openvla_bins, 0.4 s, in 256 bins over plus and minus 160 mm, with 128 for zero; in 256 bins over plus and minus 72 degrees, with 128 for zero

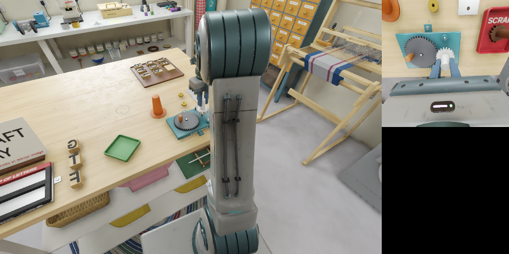R 51 -106 743, 0 68 73, 85 -39 36, 21. Base. Head -23 47. Camera 568, 0 -68 -73

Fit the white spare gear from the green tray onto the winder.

129 134 134 128 128 128 0 128 128 128 128 128
